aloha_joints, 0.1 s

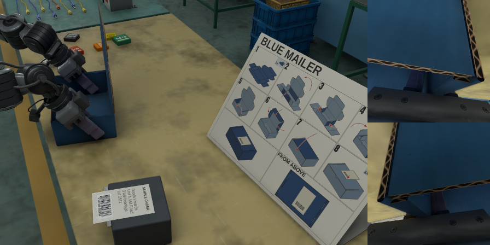R joints 22 10 -33 74 -6 -58 38, 627 -119 879, 56 2 -83, -3 100 0, 14. L joints 23 11 -39 75 -1 -60 44, 617 108 879, 56 2 -83, -5 100 -1, 22. Torso joints 557. Base. Camera 691 -919 1489, 16 78 -60, 98 -20 0
[0.399, 0.196, -0.685, 1.310, -0.019, -1.049, 0.766, 0.24, 0.386, 0.180, -0.585, 1.290, -0.098, -1.007, 0.665, 0.14, 0.557, 0.000, 0.000, 0.000]

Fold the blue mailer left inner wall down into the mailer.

[0.398, 0.210, -0.733, 1.296, 0.032, -1.010, 0.772, 0.24, 0.377, 0.193, -0.611, 1.285, -0.065, -0.975, 0.668, 0.09, 0.556, 0.000, 0.000, 0.000]
